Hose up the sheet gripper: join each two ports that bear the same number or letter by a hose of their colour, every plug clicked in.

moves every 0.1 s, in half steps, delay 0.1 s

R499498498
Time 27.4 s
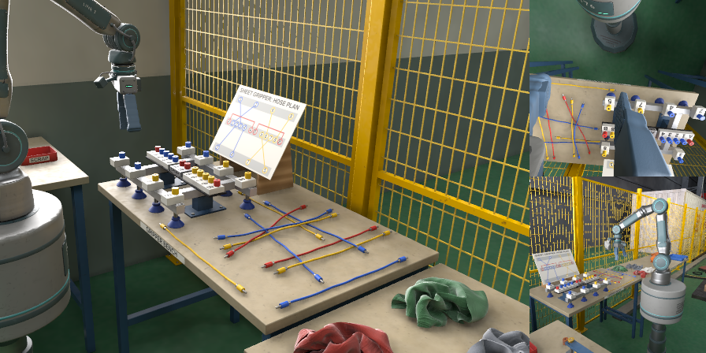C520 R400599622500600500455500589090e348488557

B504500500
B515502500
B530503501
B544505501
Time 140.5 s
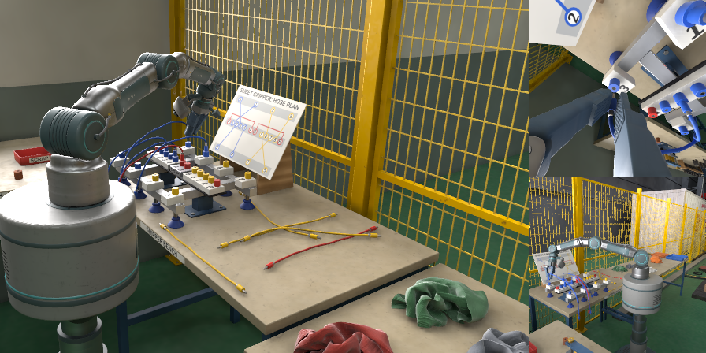C520 R425642762463591516451495413011e416562664

hold
hold
R499508496
R500516497
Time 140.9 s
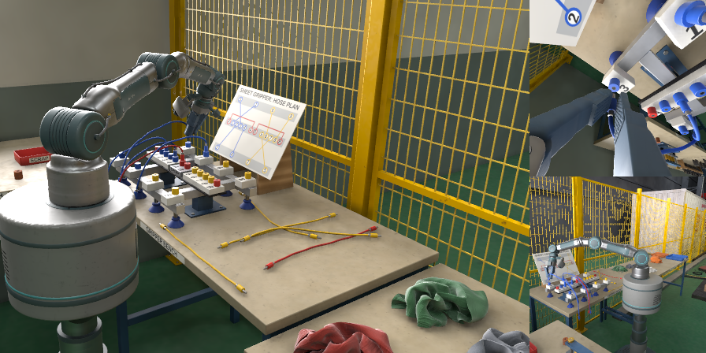C520 R425642762463591516451495413011e416562664

R502520499
R499512498
R498508497
R496506495
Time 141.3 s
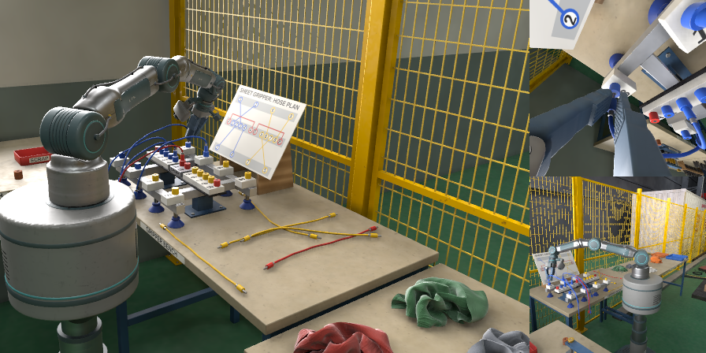C520 R425645762463591516451495413011e416565664

R499508496
R499510496
R499508496
hold
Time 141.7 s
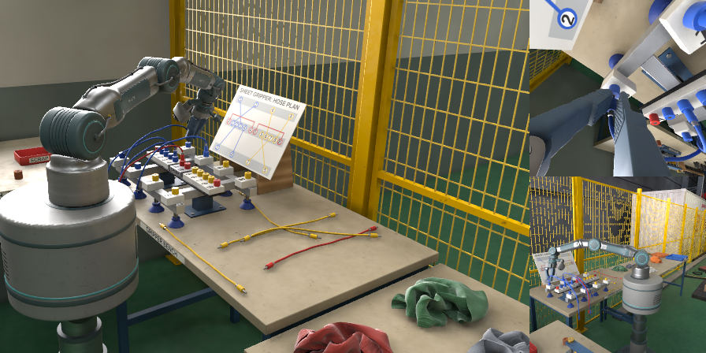C520 R425646762462591516451495413011e416565665

hold
hold
hold
R498506497
R498512497
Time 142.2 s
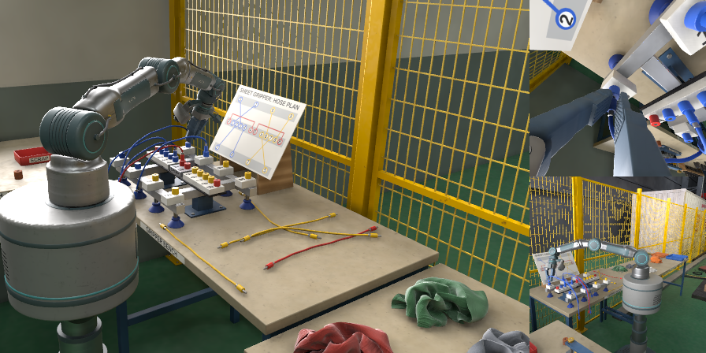C520 R425647762462591516451495413011e416566665

R498518497
R498522497
R498528497
R498530497
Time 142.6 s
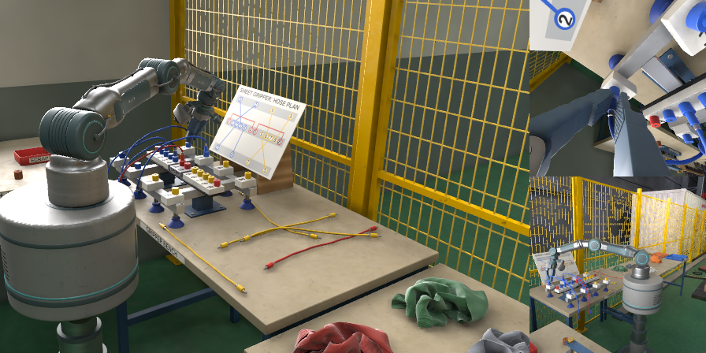C520 R425648762462591517451496413011e417567665

R498524497
hold
hold
R498522497
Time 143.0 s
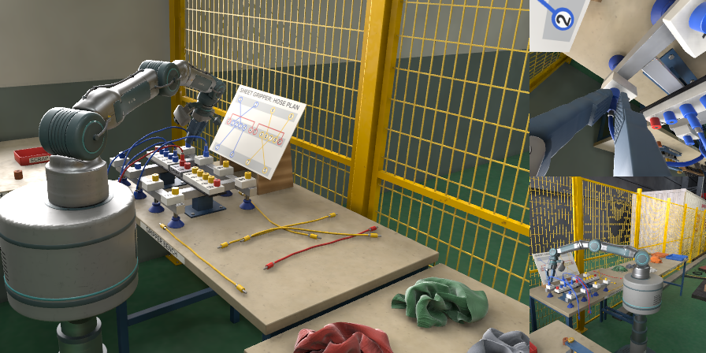C520 R425649762462591517451496413011e417568665

R498514497
R498504497
R498498497
R498494497
hold
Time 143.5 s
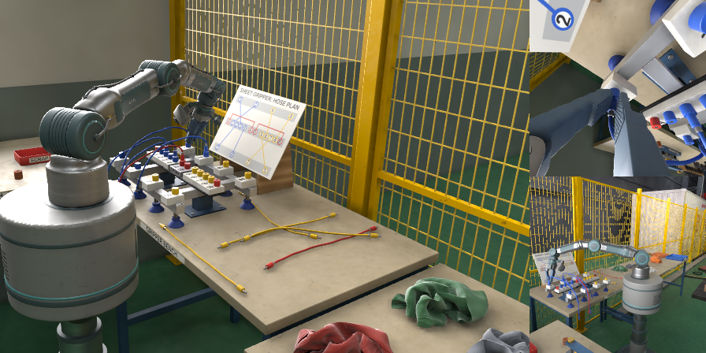C520 R425649762462591516451495413011e417568665

hold
R499494496502500499510
R499494496502500499509
hold
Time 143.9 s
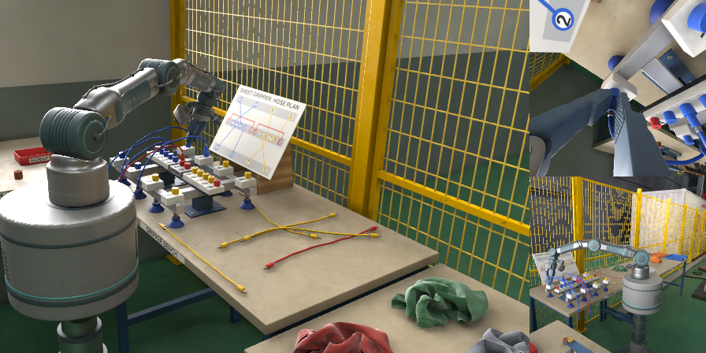C520 R425649762463591516451495413011e416566665

hold
R498494497
hold
R496494495
R497494492
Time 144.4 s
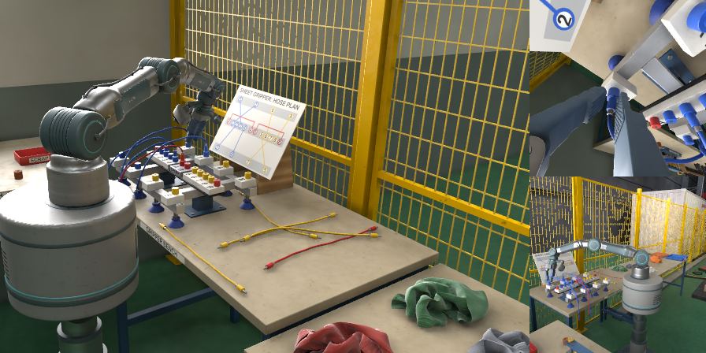C520 R425648762463591516451495413020e416565665

R505482487500500500504
R520464480
R529442462494510499500
R527428434478528496500
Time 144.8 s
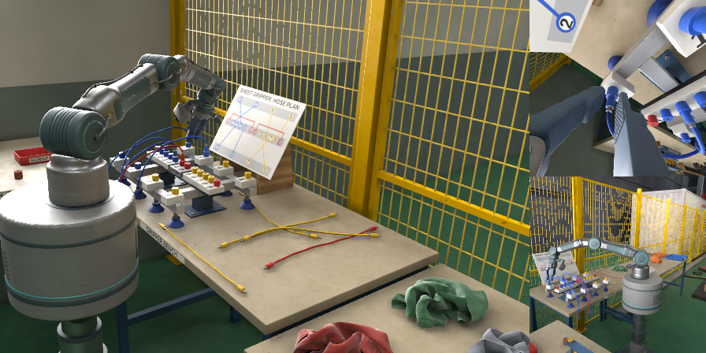C520 R426645761463591516451495413024e417562663

R504424416464550494500
R470438413457566492500
R440458417457576489500
R427470422459582488500
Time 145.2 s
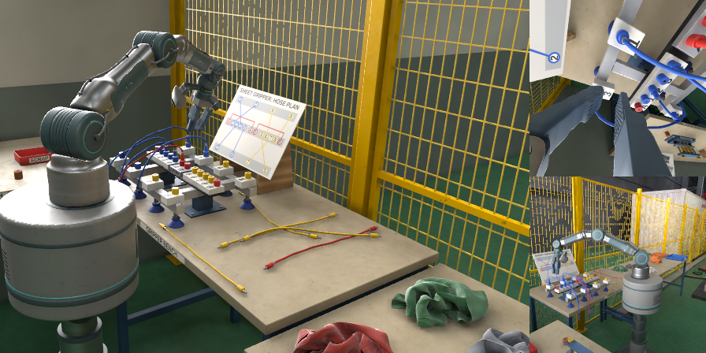C520 R428632747470595508427482434024e414542656

R419478425464584484500
R413484427470582482500
R407492432476580480500
R402496435483580480500
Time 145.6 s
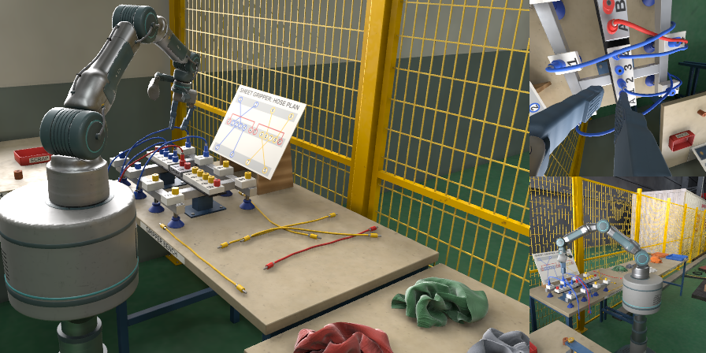C520 R413628732482598499402482490024e402525648

R398502440489578481500
R395506443494576482500
R395510447498574484500
R398512450504568485500
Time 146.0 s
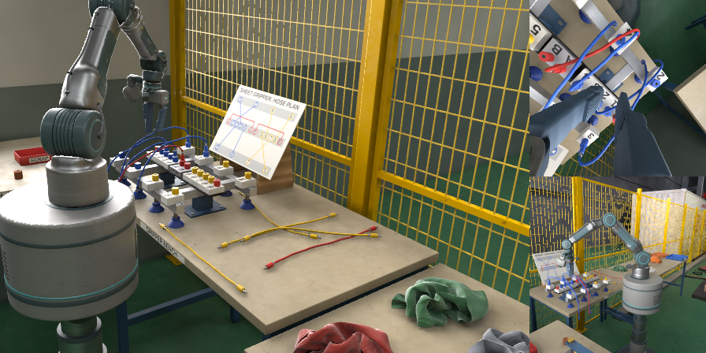C520 R393629719494600497410496544024e388514641

R411510458506558488500
R429508467507544493500
R455504478505528496500
R479500488
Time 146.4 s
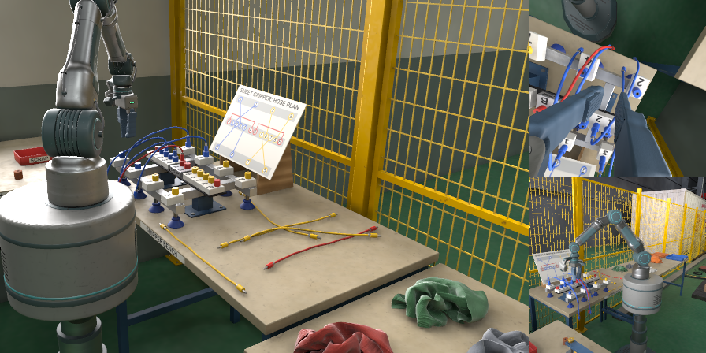C520 R376631712502600501433501574024e377508635

R495498496500504500500
hold
hold
R479518481
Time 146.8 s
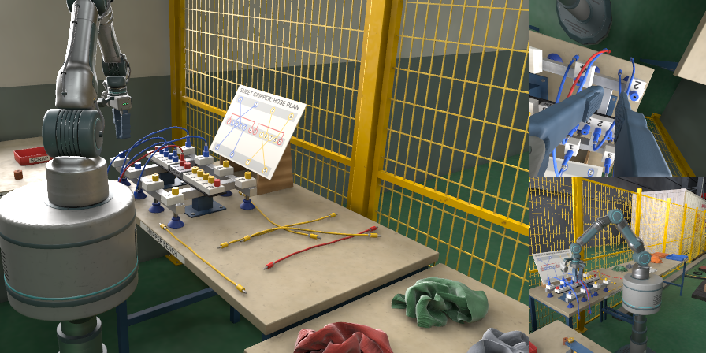C520 R372632710503600502440500580024e376508634

R457544464503498500500
R441574452503492498500
R444592456506486495500
R466610477511474492500
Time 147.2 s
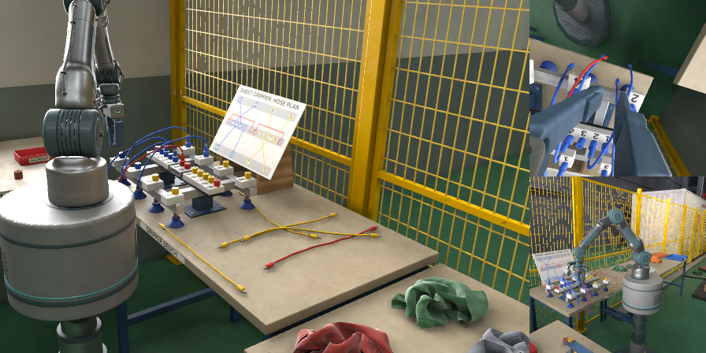C520 R367638706503600503439500580024e372509635

R493616500516464488500
R512604516513468491500
R518584524509480496500
R518558524
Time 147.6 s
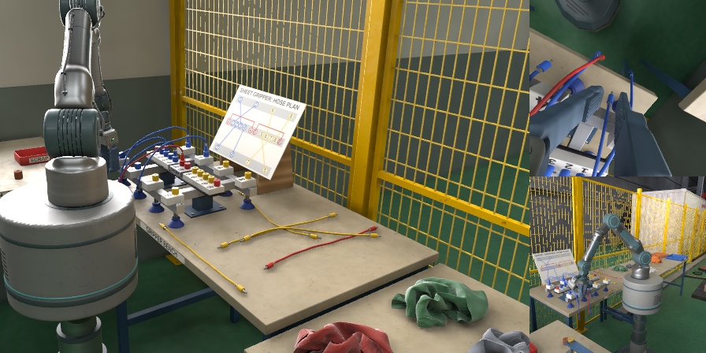C520 R362663703508599512424499565024e367518645

R514538517
R509518509
hold
hold
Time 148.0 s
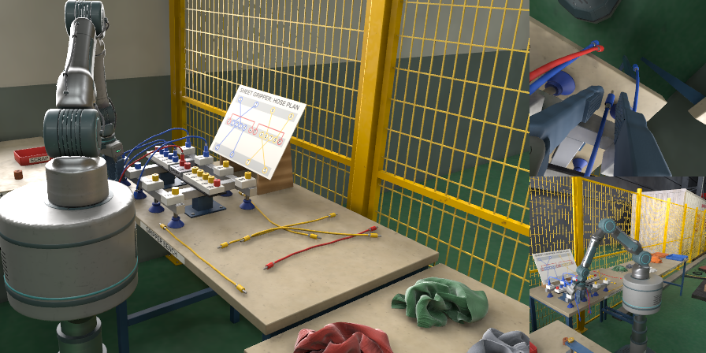C520 R364672707508599515421497562024e367525651

R503500500498502501500
hold
hold
hold
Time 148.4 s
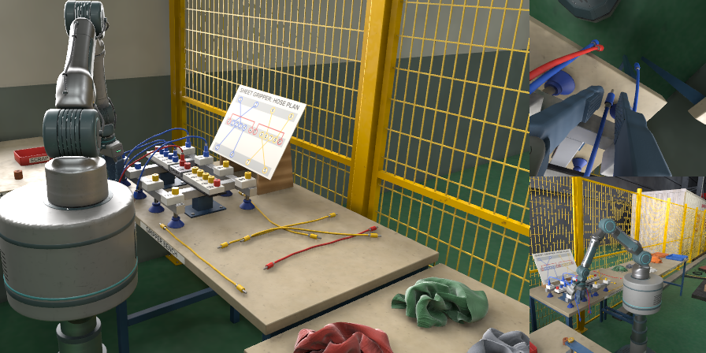C520 R364672707508599515421497562024e367525651

R507510503496504505500
R508520504497506510500
R509528506498506514500
R515528507496506515495
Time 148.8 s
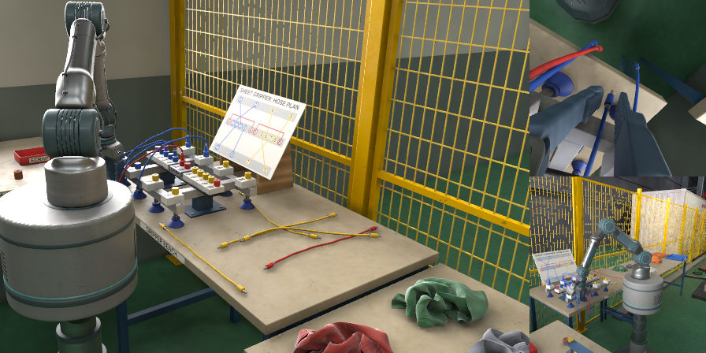C520 R364673707506599515422496562024e368526652

R518522504495506511500
R521518505495506506476
hold
R520512503
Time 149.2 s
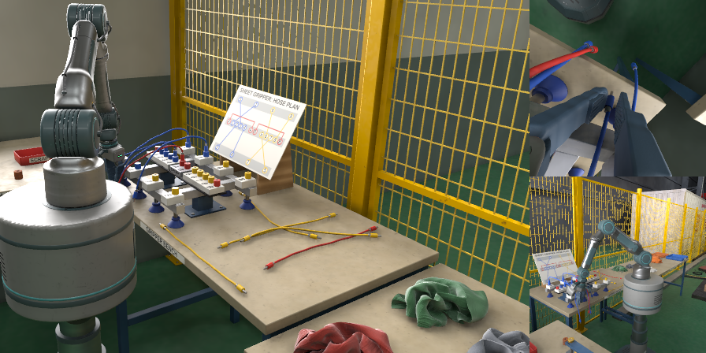C520 R364675707502599516422491562011e370528653

hold
R520510503
hold
hold
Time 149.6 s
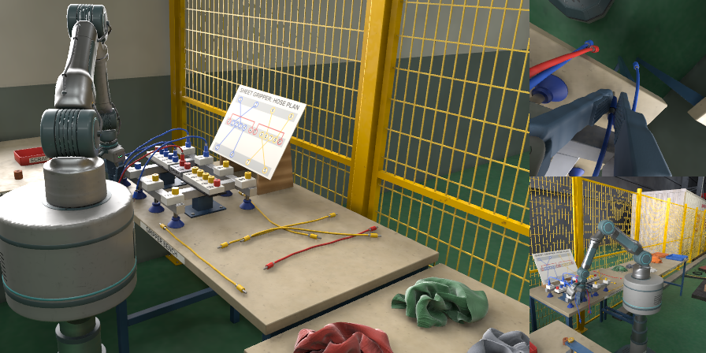C520 R364676707503599516422492562010e370528654

R520510503493508507510
R520510503493508507509
hold
hold
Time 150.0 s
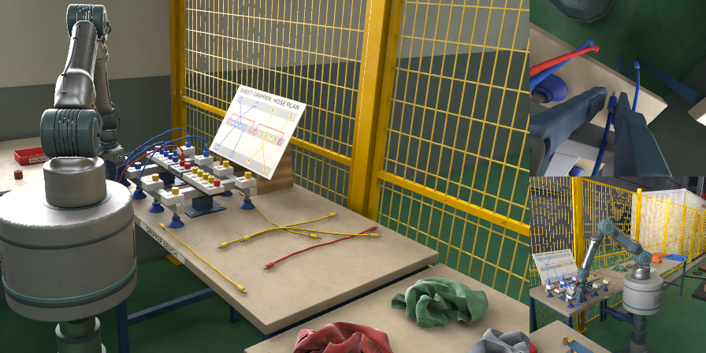C520 R364676707503599517422492562019e370528653

hold
hold
R520512503
R520516503493508507481
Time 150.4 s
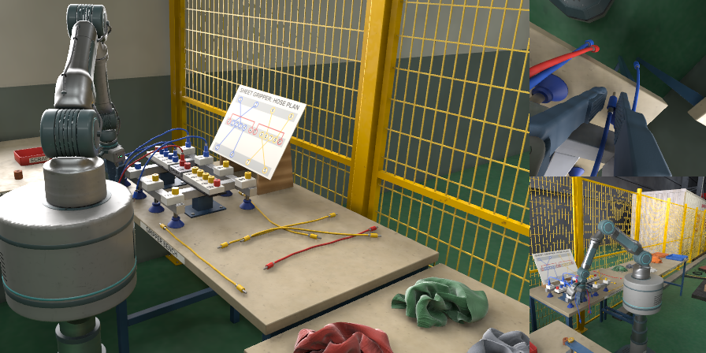C520 R364676707503599517422492562019e370528653

hold
hold
R520514503490508507500
hold
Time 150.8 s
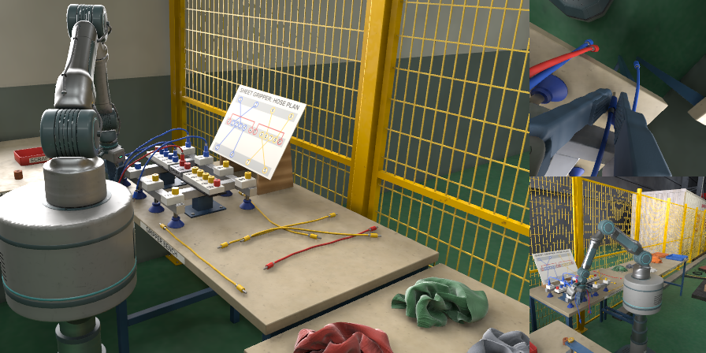C520 R364676707503598517422491562011e370528654

hold
hold
hold
R518514504490508507510
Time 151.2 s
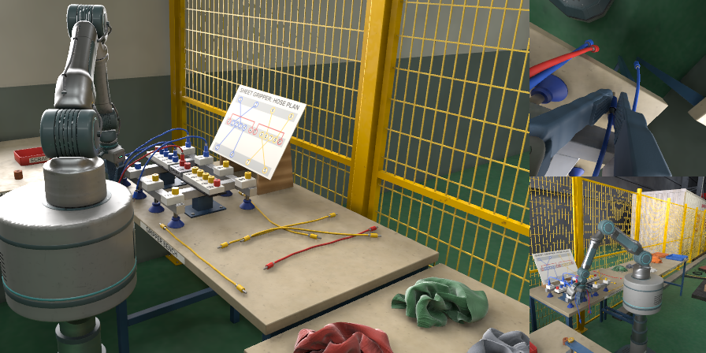C520 R364676707503599517422492562010e370528654

R518514504490508507509
hold
hold
hold
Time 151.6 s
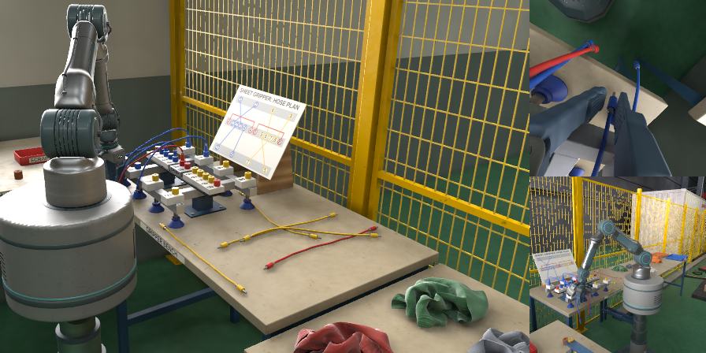C520 R364676707503599517422492562019e370528654

hold
R519516506
R519520506492508506481
hold
